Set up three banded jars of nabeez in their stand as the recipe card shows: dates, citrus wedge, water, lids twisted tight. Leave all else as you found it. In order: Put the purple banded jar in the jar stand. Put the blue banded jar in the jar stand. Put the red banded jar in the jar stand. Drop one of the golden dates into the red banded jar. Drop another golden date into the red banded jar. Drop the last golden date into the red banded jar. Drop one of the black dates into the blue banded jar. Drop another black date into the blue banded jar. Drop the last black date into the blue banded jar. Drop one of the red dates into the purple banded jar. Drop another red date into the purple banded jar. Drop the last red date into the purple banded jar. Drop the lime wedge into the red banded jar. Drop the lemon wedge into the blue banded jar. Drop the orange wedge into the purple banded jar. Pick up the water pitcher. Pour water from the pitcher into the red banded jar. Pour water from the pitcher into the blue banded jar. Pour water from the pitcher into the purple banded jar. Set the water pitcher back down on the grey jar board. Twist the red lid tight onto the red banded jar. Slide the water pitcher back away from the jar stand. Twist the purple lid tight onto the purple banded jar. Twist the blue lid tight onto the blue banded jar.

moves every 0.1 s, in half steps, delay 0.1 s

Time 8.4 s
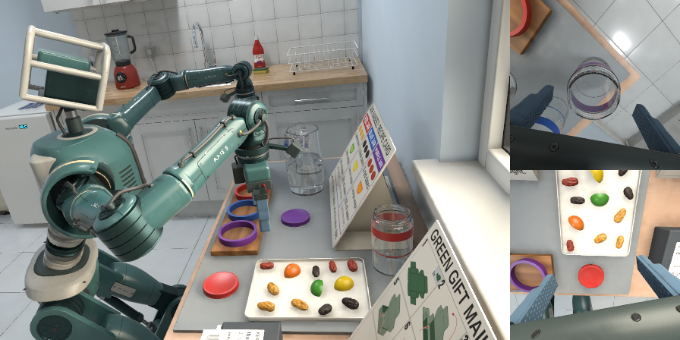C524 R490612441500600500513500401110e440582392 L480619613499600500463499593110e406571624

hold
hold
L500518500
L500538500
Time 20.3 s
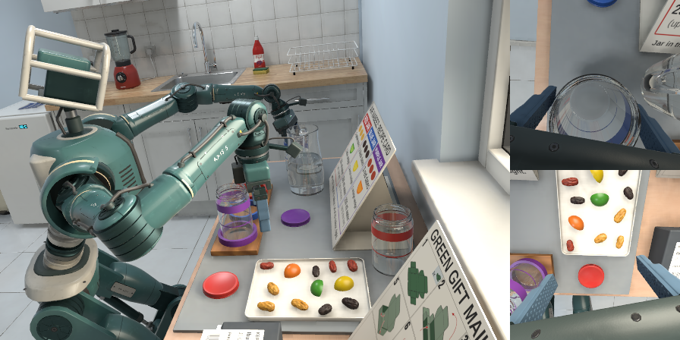C524 R490612441500600500513500401110e440582391 L523636602536593488469500405098e428580606

hold
hold
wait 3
L494482498
L486466495
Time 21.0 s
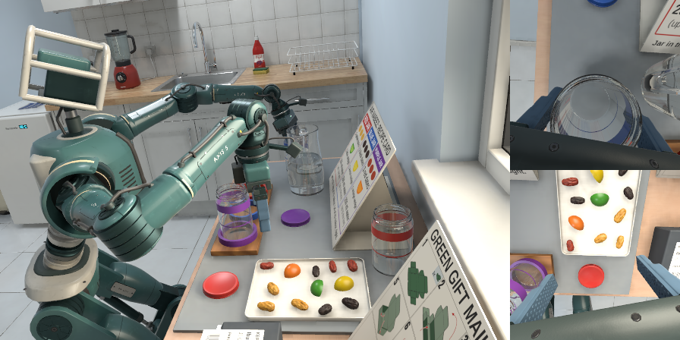C524 R490612441500600500513500401110e440582391 L523636602536593488469500405088e428580606

L463456488
L439460479
L418466470
L410470460e425462554
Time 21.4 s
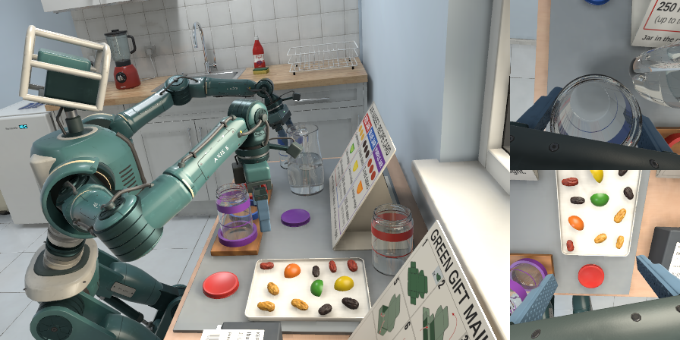C524 R490612441500600500513500401110e440582391 L516629600536593489469500405088e421572612

L411476446e432468541
L419478434e445466525
L432484419e466466506
L447488408e486468491
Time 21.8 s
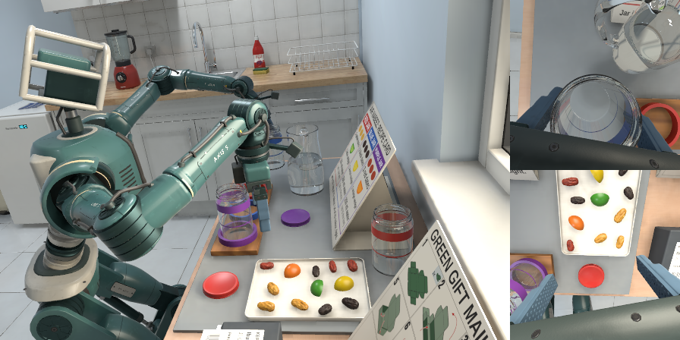C524 R490612441500600500513500401110e440582392 L498625590536593489470501405088e407564620

L459494402e503468476
L467496400e512466467
L471498397e520468461
L471498397e522468455
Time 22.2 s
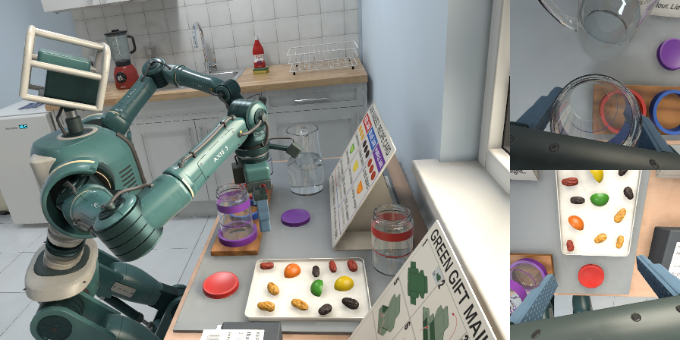C524 R490612441500600500513500401110e440582392 L488623570536593489470501405088e406557616

L471498395e524468451
L471498397e525470445
L473500397e527472439
L475504399e529474434
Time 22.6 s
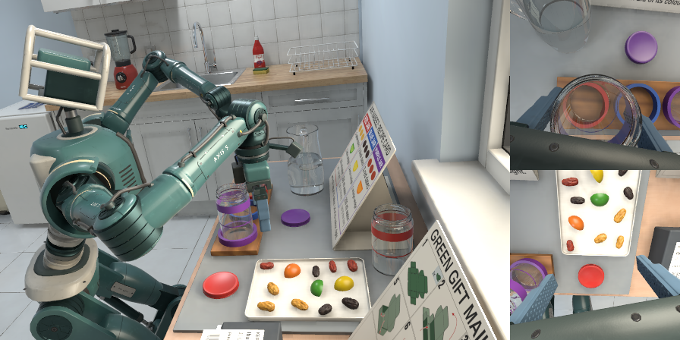C524 R490612441500600500513500401110e440582392 L482623549536593489470501405088e411551606

L477504403e529478433
L482506413e525484437
L487506435
L492502458
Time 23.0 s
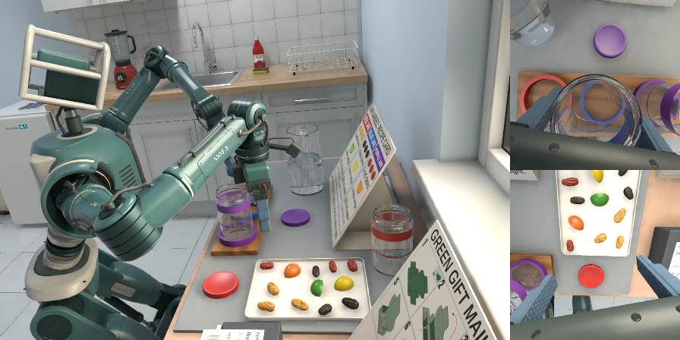C524 R490612441500600500513500401110e440582391 L477625529536593490470501405088e417546592

L495500482
L498498494
hold
L500498500
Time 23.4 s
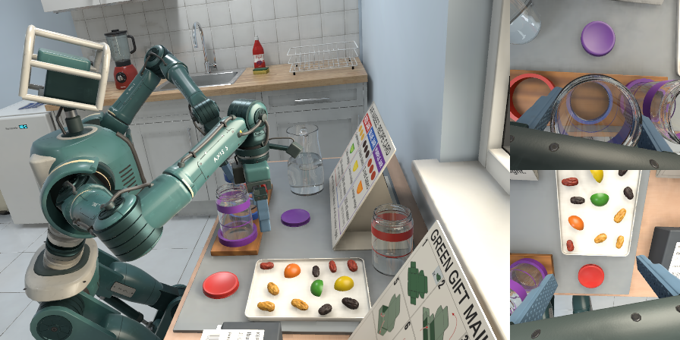C524 R490612441500600500513500401110e440582391 L476626523536593489470501405088e419546587

hold
L500502502
L500506502
L498510502
L498510502
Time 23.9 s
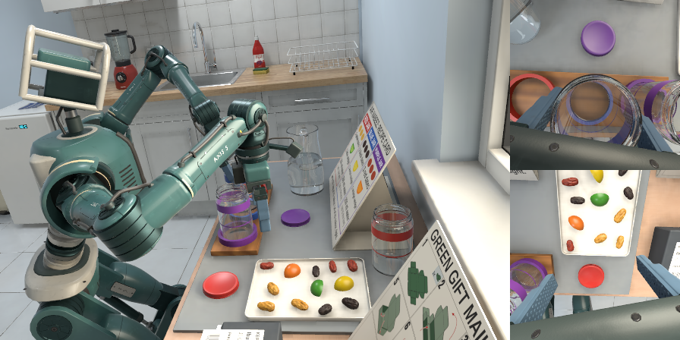C524 R490612441500600500513500401110e440582391 L476627523536593489470501405088e419546587

L500510500
L500510500
L500510500
L500510500
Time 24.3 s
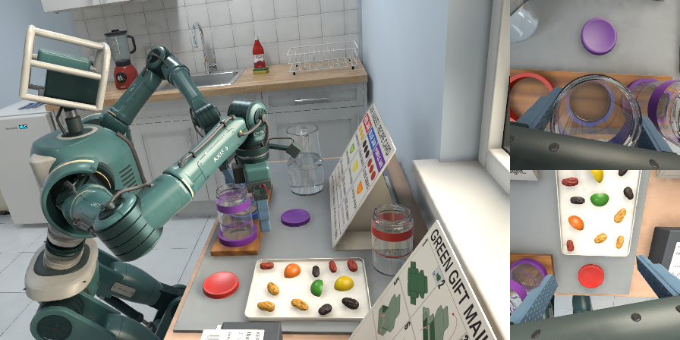C524 R490612441500600500513500401110e440582391 L476629523536593490470501405088e420546587

L500508500
L500508500
L500510500
L498510500
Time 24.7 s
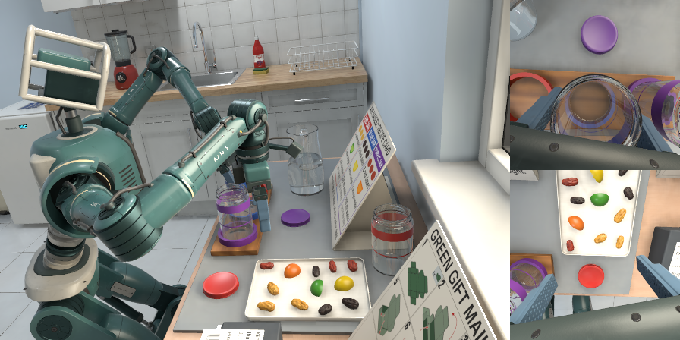C524 R490612441500600500513500401110e440582391 L476632523536593489470501405088e421547587

L498506500
hold
hold
L500498500
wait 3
R512500501502498498494 L500500500500500500516
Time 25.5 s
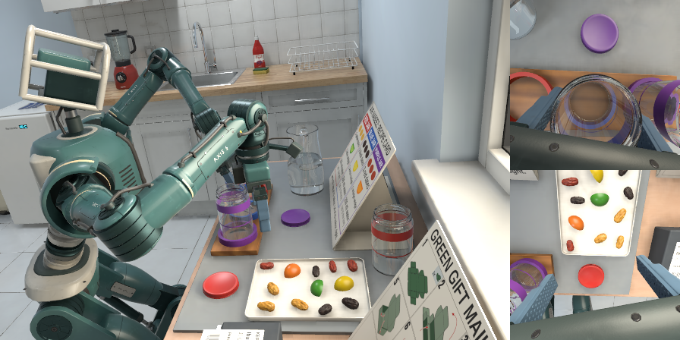C524 R490612441500600500513500401110e440582391 L476632523536593489470501405088e421548586

R530502503504494494500 L500498500
R556506507505486488500 L500486500
R581510510507480482500 L500468500
R601512513509476478500 L500440502
